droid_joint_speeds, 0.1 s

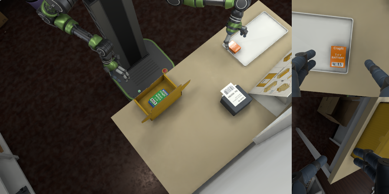R joints -19 -47 125 -19 -74 -2, 268 -216 873, 70 7 -71, 58 52 63, 54, tips 0 -36 145, 12 35 147, -12 35 147. L joints 34 10 90 43 -106 62, 521 405 917, 29 2 -96, 2 -100 -2, 101, tips 0 60 145, 12 -58 147, -12 -59 147. Torso joints 727. Base. Camera 948 -308 2334, -33 8 -94, 61 78 -14

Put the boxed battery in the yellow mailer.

[0.00, 0.00, 0.00, 0.00, 0.00, 0.00, 0.57, 0.000, 0.000, 0.000, 0.000, 0.000, 0.000, 0.000, 0.000, 0.000, 0.02, 0.00, -0.01, 0.00, 0.00, -0.02, 0.19, 0.000, 0.000, 0.000, 0.000, 0.000, 0.000, 0.000, 0.000, 0.000, 0.000, 0.000, 0.000, 0.00]
